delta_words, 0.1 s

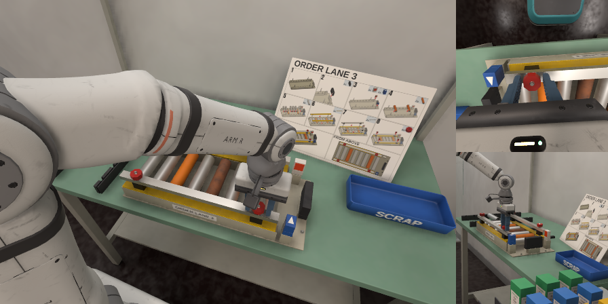R 78 509 323, 0 100 0, -96 0 29, 39. Base. Camera 616, 1 71 71, 100 -1 0

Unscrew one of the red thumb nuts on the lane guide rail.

R down 1 cw 1 close 39
